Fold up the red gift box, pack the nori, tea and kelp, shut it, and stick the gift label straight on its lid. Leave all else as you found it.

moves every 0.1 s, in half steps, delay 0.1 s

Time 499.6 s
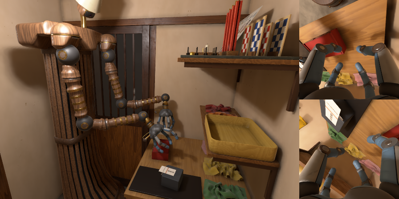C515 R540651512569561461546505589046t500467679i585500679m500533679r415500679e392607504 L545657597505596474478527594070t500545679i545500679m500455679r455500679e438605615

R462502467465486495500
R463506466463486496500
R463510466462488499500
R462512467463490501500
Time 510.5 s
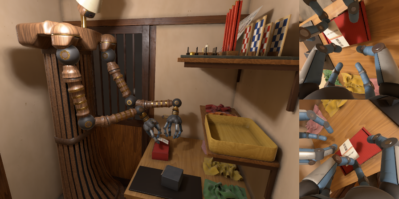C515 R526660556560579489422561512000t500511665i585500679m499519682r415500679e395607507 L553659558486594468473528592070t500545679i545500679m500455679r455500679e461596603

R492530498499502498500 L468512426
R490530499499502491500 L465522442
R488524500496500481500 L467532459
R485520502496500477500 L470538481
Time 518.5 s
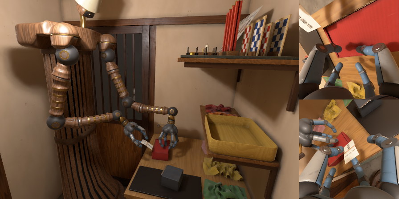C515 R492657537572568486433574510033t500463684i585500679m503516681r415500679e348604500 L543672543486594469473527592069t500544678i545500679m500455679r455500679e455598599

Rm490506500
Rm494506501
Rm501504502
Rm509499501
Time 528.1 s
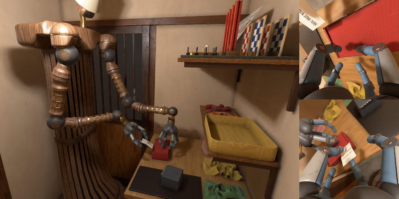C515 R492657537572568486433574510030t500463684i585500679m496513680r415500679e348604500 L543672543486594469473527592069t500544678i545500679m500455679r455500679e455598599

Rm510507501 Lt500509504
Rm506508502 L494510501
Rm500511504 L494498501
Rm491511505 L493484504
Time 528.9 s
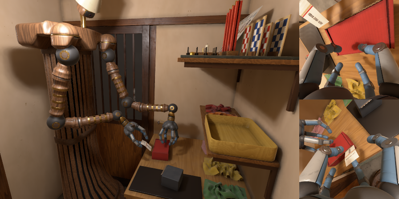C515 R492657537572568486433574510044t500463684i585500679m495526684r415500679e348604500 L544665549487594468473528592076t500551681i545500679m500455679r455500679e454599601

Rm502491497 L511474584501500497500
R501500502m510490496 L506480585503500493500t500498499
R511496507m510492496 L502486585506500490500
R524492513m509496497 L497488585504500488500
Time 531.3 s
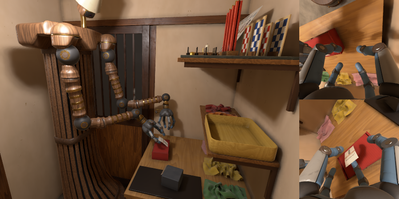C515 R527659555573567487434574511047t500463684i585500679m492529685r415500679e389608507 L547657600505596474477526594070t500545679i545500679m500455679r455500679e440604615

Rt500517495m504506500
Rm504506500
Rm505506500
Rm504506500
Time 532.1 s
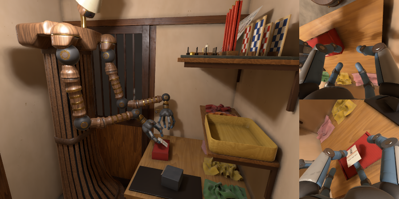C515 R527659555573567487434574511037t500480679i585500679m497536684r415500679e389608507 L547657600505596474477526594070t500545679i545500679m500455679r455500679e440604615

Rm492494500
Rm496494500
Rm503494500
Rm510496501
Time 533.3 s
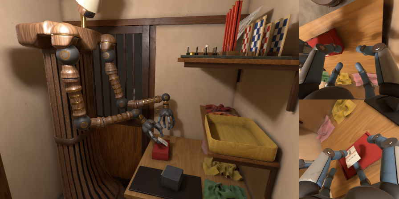C515 R527659555573567487434574511037t500480679i585500679m494536683r415500679e389608507 L547657600505596474477526594070t500545679i545500679m500455679r455500679e440604615

Rt500487500i495500500m508497495r505500500
R496502498i490500500r511500500
R496504498t500490500i488500500r513500500
R496506498i488500500r513500500
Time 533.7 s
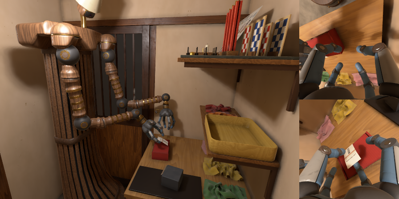C515 R527659555573567487434574511042t500470679i581500679m498532679r420500679e388608507 L547657600505596474477526594070t500545679i545500679m500455679r455500679e440604615

Ri488500500r512500500
Ri488500500r512500500
Ri488500500r512500500
Ri488500500r512500500
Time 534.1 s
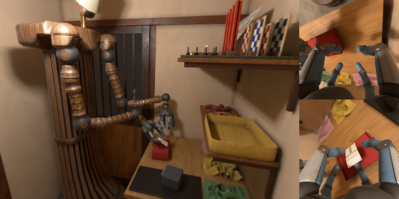C515 R527660555573567487434574511046t500467679i564500679m500533678r437500679e388608507 L547657600505596474477526594070t500545679i545500679m500455679r455500679e440604615

Ri488500500r512500500
Ri488500500r512500500
Ri488500500r512500500
Ri488500500r512500500
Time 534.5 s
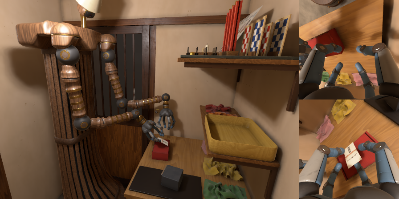C515 R527660555573567487434574511046t500467679i550500679m500533678r451500679e388608507 L547657600505596474477526594070t500545679i545500679m500455679r455500679e440604615

Ri488500500r512500500
Ri488500500r511500500
Rt500505498i496500498m500494498r504500498
R497500499t500510496i492500495m500487494r508500495
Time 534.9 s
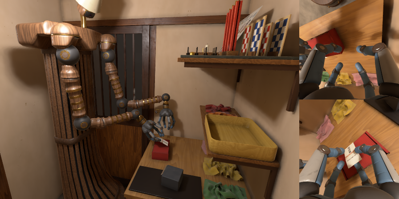C515 R527660555573567487434574511046t500467679i537500679m500533678r463500679e388608507 L547657600505596474477526594070t500545679i545500679m500455679r455500679e440604615

R497506499501500502500t500510495i492500494m500485493r508500494
R497510499501498502500t500505498i494500497m500491496r505500497
R496514498502494503500t500503499i497500499m500495499r503500499
R496518498501494506500t500502501m500499501r501500501
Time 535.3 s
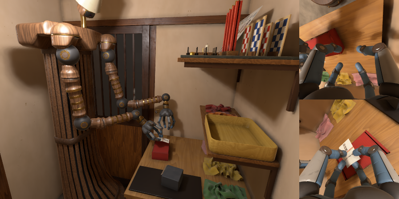C515 R527662555573568489433573511022t500477674i528500674m500519672r472500673e388608507 L547657600505596474477526594070t500545679i545500679m500455679r455500679e440604615

R499514498503496517500t500501501i500500501r500500501
R503510498505498527500t500489504i505500505m500517507r495500505
R508506498506500534500m500520508
R508508498506500538500m500519507
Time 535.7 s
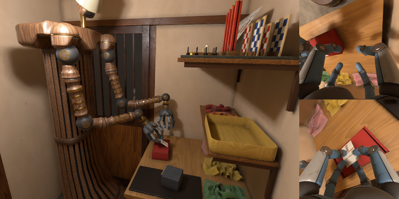C515 R527665555564576492425565510026t500476676i530500675m500522675r471500675e392607507 L547657600505596474477526594070t500545679i545500679m500455679r455500679e440604615

R506506499506500538500t500497501m500512503
R505504497508500537500m499506501
R505504497508500537500m499502499
R505506497506500538500m500498499
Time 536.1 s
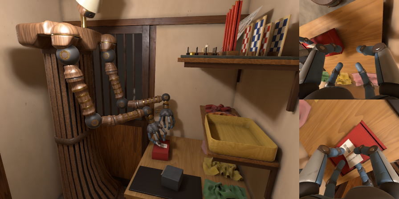C515 R528668555538592497409538513055t500467679i533500679m500542681r467500679e407604508 L547657600505596474477526594070t500545679i545500679m500455679r455500679e440604615

R505506497506500538500m500496499
R505506497506500538500m500495499
R505508497508500537500m500495499
R505508497507500535500m500495498
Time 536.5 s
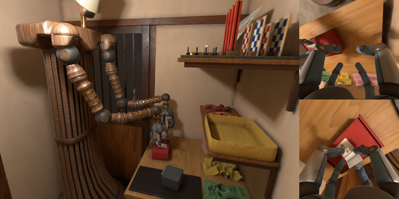C515 R529670555511599501402510514051t500467679i533500679m500538680r467500679e424598510 L547657600505596474477526594070t500545679i545500679m500455679r455500679e439604615

R505506497506500534500m500495498
R503504498506500529500
R499502498503500517500
Rm500498500
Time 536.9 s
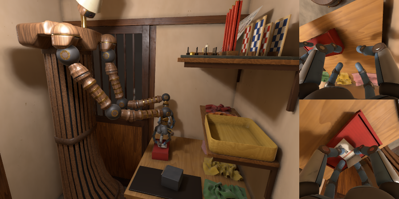C515 R529672555487599505402487515046t500467679i533500679m500533678r467500679e440589512 L547657600505596474477526594070t500545679i545500679m500455679r455500679e439605615

hold
hold
hold
Rm501501500
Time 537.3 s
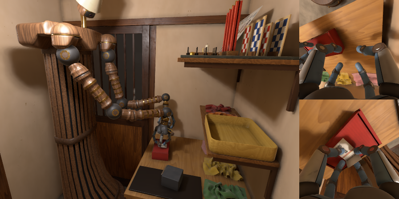C515 R529672555487599505402486514044t500467679i533500679m500531678r467500679e442588513 L547657600505596474477526594070t500545679i545500679m500455679r455500679e439605615

Rm501501501
R499498498
hold
Rm500501500
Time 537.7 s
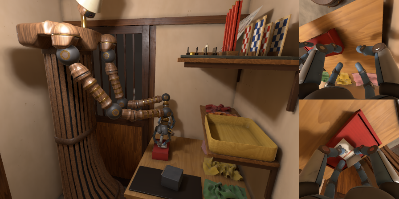C515 R529672555487599505402486514045t500467679i533500679m500532679r467500679e442588513 L547657600505596474477526594070t500545679i545500679m500455679r455500679e439605615

hold
hold
Rm501500500
hold
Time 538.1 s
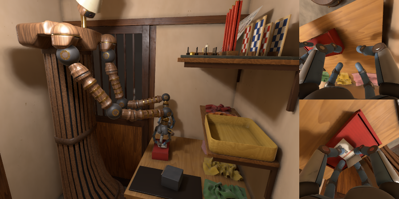C515 R529672555487599505402486514046t500467679i533500679m500533679r467500679e442588513 L547657600505596474477526594070t500545679i545500679m500455679r455500679e439605615

R501498497
R502498496501500502500
R505498497502500503500
R505498497503500505500
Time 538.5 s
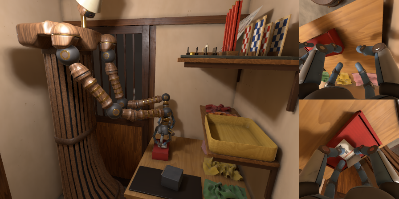C515 R530672555486599506402485514046t500467679i533500679m500533679r467500679e443588513 L547657600505596474477526594070t500545679i545500679m500455679r455500679e439605615

R505502497502498508500
R505506497503498512500
R503506498503500512500m501500499
R499506498503500510500
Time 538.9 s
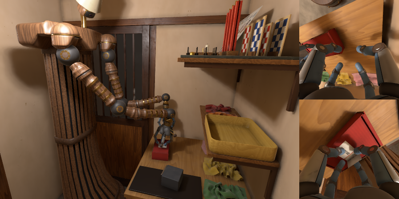C515 R532673554479597507403478513045t500469678i533500679m500533679r467500679e449583514 L547657600505596474477526594070t500545679i545500679m500455679r455500679e439605615

R495506499501500506500m500499499
Rt500496502
Rt500495503
Rt500494503
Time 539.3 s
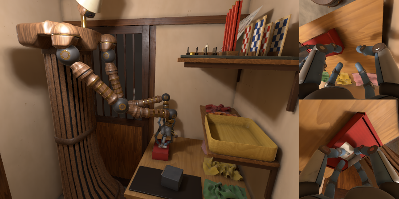C515 R532673554476597508404475513043t500470677i533500679m501533679r467500679e453579516 L547657600505596474477526594070t500545679i545500679m500455679r455500679e439605615

Rt500494503
R492502498t500493503
R492496498t500493504
R492490498
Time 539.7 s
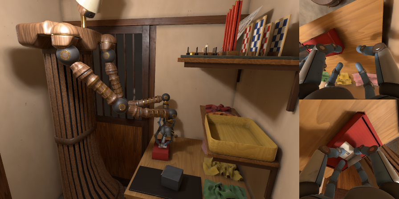C515 R532673554476597508404475513045t500469678i533500679m500533679r467500679e453580515 L547657600505596474477526594070t500545679i545500679m500455679r455500679e439605615

R489484497t500493503m499498499
R486488499500500500500
R479494501501500497500t500502499
R479500501500500496500t500505498m500499500
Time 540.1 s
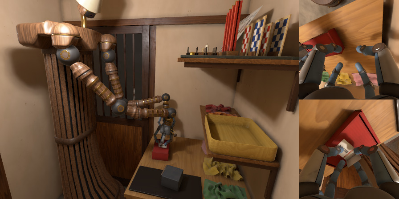C515 R530671554476597508404476513050t500462681i533500679m500532678r467500679e450582514 L547657600505596474477526594070t500545679i545500679m500455679r455500679e439605615

R484506500
R491510501501500497500
R495514499501500497500
R496512498499500498500
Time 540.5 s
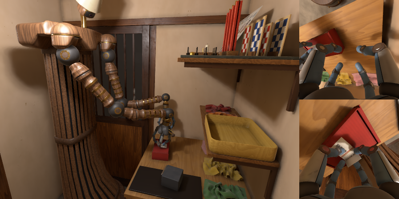C515 R528673555479597508403478513044t500467679i533500679m500531678r467500679e446585513 L547657600505596474477526594070t500545679i545500679m500455679r455500679e439605615

R495512499m500501501
R493510500500500500500
Rt500497501
Rt500496501
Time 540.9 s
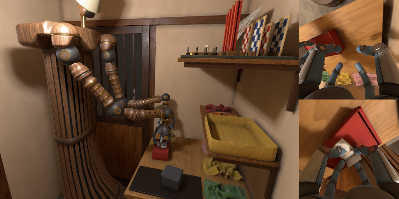C515 R528673555481598507403480513044t500470678i533500679m500533679r467500679e446586514 L547657600505596474477526594070t500545679i545500679m500455679r455500679e439604615

Rt500496502
R492508498t500494502i501500500m500501499r499500500
R490508499t500486502i507500500m500507499r493500500
R487508498500500500500t500481503i509500500m500510500r490500500
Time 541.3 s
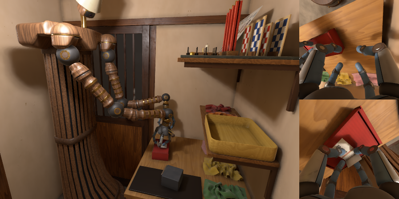C515 R528674555481598507403480513044t500470677i533500679m500533679r467500679e445586513 L547657600505596474477526594070t500545679i545500679m500455679r455500679e439604615

R487506498t500480503i508500500
R490506499500500500500t500480504
R490506499499500498500t500482504
R490508499t500483505
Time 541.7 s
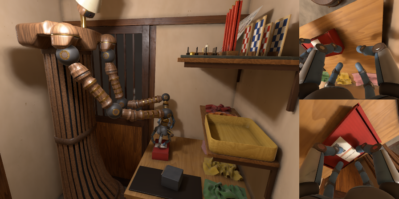C515 R527674555482598507403481513062t500461676i542500679m500542679r458500679e443588513 L546657600505596474477526594070t500545679i545500679m500455679r455500679e439604615

R492508498500500500500
R492508498502500499500t500485505
R492508498t500486506
hold
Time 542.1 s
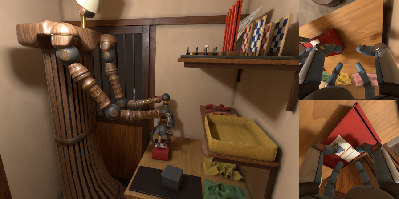C515 R525673555486599507402485514067t500457677i543500679m500543679r457500679e440590512 L547657600505596474477526594070t500545679i545500679m500455679r455500679e440604615

Rt500487505
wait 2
R495504499
R495494499500500504500
R489488497t500488504
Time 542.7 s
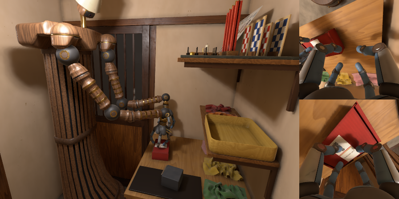C515 R525673555486599507402485514067t500456679i543500679m500543679r457500679e439590512 L547657600505596474477526594070t500545679i545500679m500455679r455500679e440604615

R478486499t500493502
R476494503t500501500
R482508501t500510497
R490516499t500511497
